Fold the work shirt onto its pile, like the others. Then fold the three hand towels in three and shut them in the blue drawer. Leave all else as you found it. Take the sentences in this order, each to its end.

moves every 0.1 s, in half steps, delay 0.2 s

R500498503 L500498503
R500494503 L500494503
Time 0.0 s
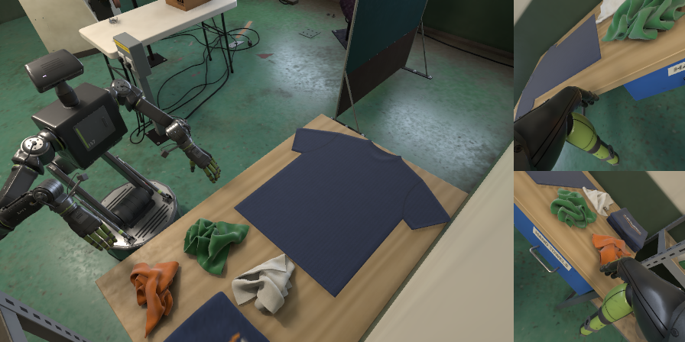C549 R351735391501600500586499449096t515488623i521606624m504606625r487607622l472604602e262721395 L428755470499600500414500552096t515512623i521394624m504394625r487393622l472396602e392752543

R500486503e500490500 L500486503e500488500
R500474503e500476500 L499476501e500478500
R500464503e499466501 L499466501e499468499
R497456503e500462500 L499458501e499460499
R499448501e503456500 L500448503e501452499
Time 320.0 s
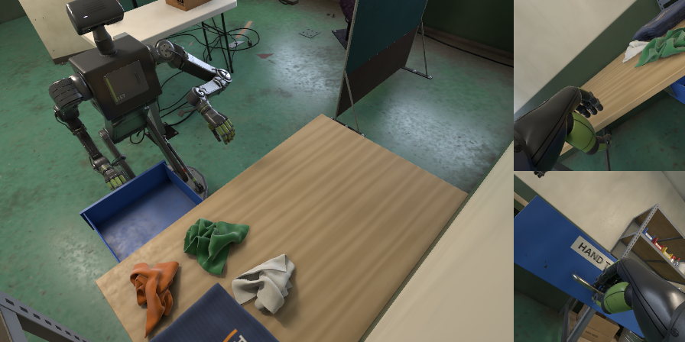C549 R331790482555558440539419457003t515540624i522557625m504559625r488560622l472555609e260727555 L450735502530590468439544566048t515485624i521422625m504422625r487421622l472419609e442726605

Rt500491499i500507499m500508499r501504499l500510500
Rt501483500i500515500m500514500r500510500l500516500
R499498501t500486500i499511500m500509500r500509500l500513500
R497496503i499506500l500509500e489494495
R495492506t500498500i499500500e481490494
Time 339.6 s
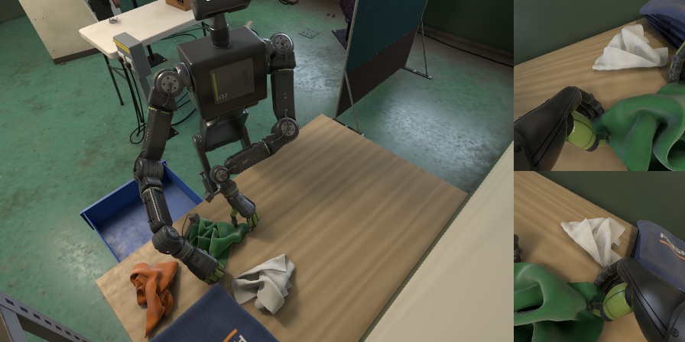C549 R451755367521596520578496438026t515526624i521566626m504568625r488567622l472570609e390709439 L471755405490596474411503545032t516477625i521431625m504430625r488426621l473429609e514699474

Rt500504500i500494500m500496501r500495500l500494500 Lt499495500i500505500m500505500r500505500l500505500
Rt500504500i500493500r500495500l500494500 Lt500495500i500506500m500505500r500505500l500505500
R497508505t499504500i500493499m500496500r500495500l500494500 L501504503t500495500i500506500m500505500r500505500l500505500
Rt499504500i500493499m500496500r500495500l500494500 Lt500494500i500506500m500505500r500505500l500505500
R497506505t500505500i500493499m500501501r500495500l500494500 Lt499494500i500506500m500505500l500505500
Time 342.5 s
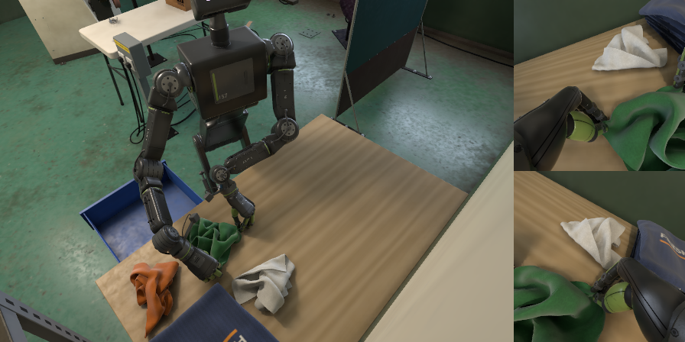C549 R451755367520596520578496438000t512540624i522551626m504556623r488548622l473550609e390709439 L470755405489596474411503546001t515464625i521448626m503447626r487454622l473451609e514699474

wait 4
R497498505 L502496505
R497488505 L502486505
R500472504 L504474506
R500460504499500502500t506530485i497480491m500495498 L505462507501500498500t504464483i498521490m502510495
R500452504t505522491i497485494m500497500 L507456508499502497500t503472489i499517493m502508496
R502450505498502499500t505516494i498488495m500499500 L506454510t502479493i499514495m502506498
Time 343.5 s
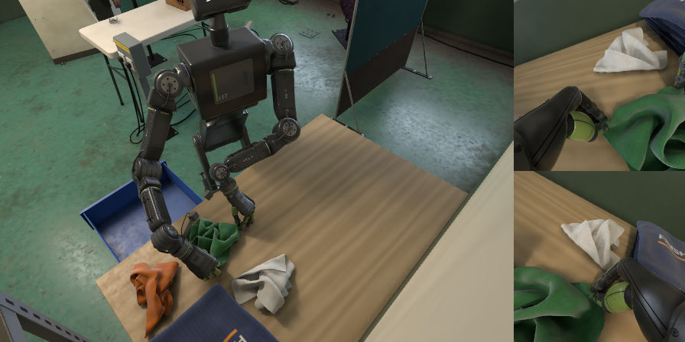C549 R450752367520596520578497438000t512541624i522551626m504556624r488548622l473550609e389708439 L471751405490596474411503546001t515463625i521447626m502448626r487454622l473451609e516699474

R502450505497502496500 L509454509497504496500m502506497
R501452507497500496500 L511454510497506496500e519480489
R502454510497500496500 L510454512497506496500m501507497
R502454510497502496500 L512454513497506496500
R504454511497502496500 L515456514498506495500
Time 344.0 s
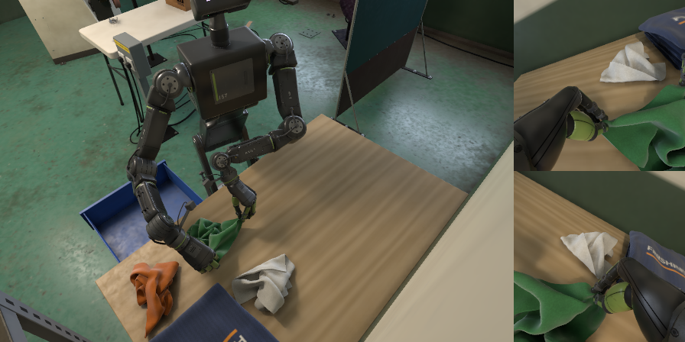C549 R450739368521596518578495437000t511539624i522551626m504557624r488548622l473550609e385706439 L473739407491596473413506549001t516463626i523447626m503447626r487453622l473451609e521695472

R505452512497500496500 L517454515498506495500
R504454513497500496500 L519454516497504496500
R504454513497502496500 L519456516497504496500e526480493
R506456514497502496500 L521456517497506496500e528468489
R506458514497500496500 L521456517497506496500e530460488
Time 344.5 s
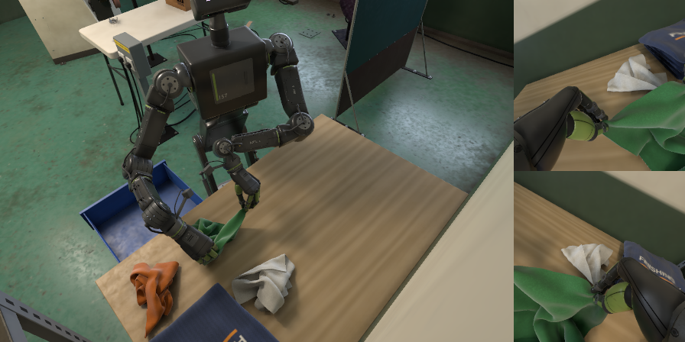C549 R451728370525596515577490436000t511539624i522551626m504557624r488548622l473550609e382704439 L477728411494596471416510553001t516463626i523447626m504447627r487453622l473451609e527691471

R506458514497500496500 L522458518497506496500e529464492
R508464515 L520464519499504497500e526466493
R504470513499500497500 L517470515499504497500e521468493
R502478510 L514478512e516472495
R502488505498500499500 L509488509
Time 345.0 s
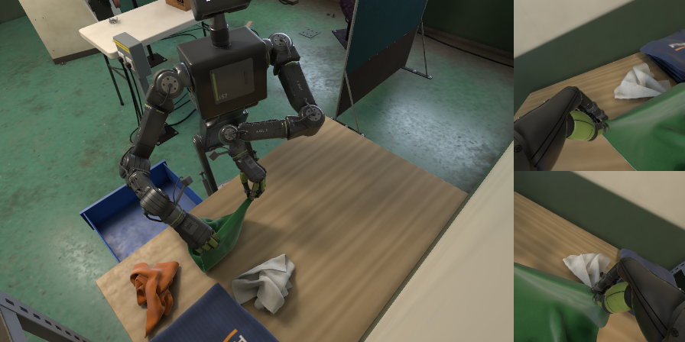C549 R453718374527595513576487436000t511539624i522551626m504557624r488548622l473550609e380703439 L482717415495595470419514557001t516463626i523447626m504447627r487454622l473451609e536682469

Rt506520493i498487495m500497499 L504494506501500498500
Rt506524491i498485494m500496499 Lt501477491i497515494m501507496
Rt507527489i498483493m500495498 L501498503t501473489i497517493m501508495
R499496502t507530486i497481491m500494497l500499500 Lt502470487i497519492m501509495
Rt507533484i496479490m500493497 Lt502468485i496521491m501510495
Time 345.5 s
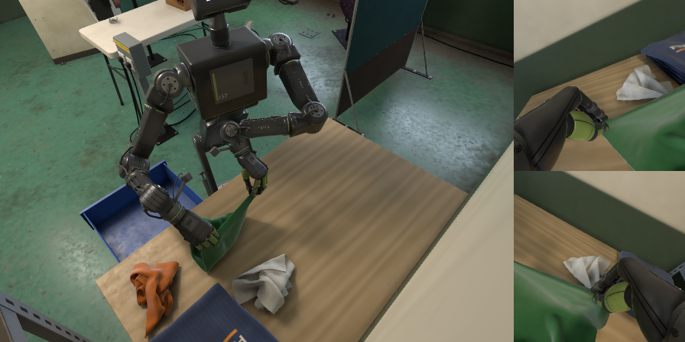C549 R454716374528595513576486436000t512540624i523551626m504557625r488548622l473550609e379702439 L483715415496595470420515558001t516463626i522447627m504447626r487454622l473451609e538679468

Rt508534483i498477489m501492497r500499500 Lt502464483i495522490m501511494
Lt503462481i496524489m501511494
Rt508533483
hold
hold
hold
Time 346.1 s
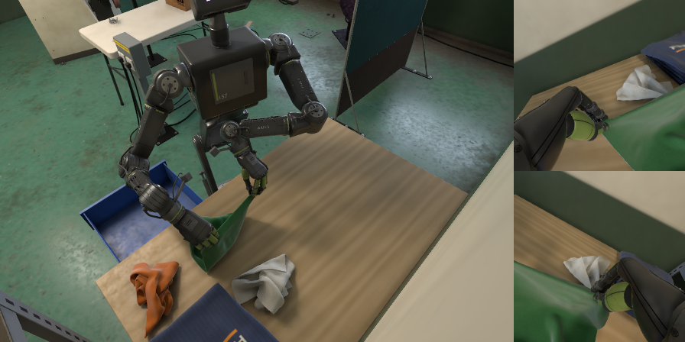C549 R453716375528595513576486436000t511542624i522552626m504557625r488547622l473549609e379702439 L483715415496595470420515558000t517462626i523447627m506448626r487454622l473451609e538679468

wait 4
R504494506498496499500 L503496504
R508488511496492498500 L504492502498502499500
R514482516496492498500 L504486502
R520476522497494496500t507530485i497478490m500493497 L505480503496504498500t502469486i496520491m499509495
R523474525496498496500t506523491i498483493m500495498 L509476505497504496500t500477491i497516494m499507497
R525472526495502497500t505516494i498486495m500497499 L513474509496502496500t500479493i497514495m499506497
